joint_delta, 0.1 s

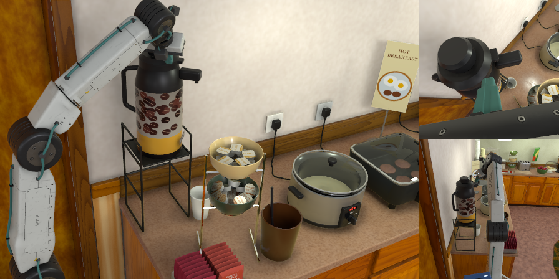R joints 50 2 55 29 93 142, 631 -331 652, 65 -2 -76, -4 -100 0, 0. Camera -693 -613 1224, 84 9 -53, 14 -99 5

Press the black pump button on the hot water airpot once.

R451489470462476591500
